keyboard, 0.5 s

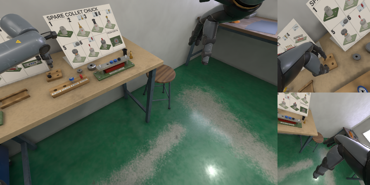R 190 183 357, 0 100 0, 7 0 100, 96, tips 17 -13 122, 29 106 123, 6 107 125, -18 107 121. L -452 342 531, 0 100 2, 61 2 -79, 16, tips 17 -24 123, 26 -69 125, 6 -44 75, -13 -41 67. Base. Camera 453, 0 73 69, 100 0 0

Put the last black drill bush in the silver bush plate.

L> a48 f47 s12 x1
